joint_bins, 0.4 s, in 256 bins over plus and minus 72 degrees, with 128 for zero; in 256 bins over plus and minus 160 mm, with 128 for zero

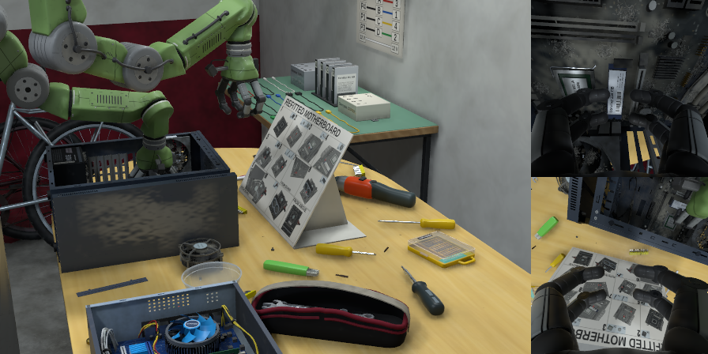R joints 7 0 55 58 118 150 35, 532 -252 283, -1 0 -100, 24 97 0, 36, tips 18 -26 130, 18 26 131, -18 26 131, -18 -26 131. L joints -34 20 -5 66 138 100 153, 458 1 40, 7 18 -98, -85 52 3, 24, tips 18 20 130, 18 -20 130, -18 -23 131, -18 21 131. Torso joints 845. Base. Camera -779 -1445 759, 72 61 -34, 64 -76 -2

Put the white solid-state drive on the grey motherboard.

128 128 128 128 128 128 128 73 128 128 128 128 128 128 128 128 128 128 128 128 128 126 130 131 126 132 125 67 128 129 128 128 127 128 128 129 128 128 128 128 128 128 128 128
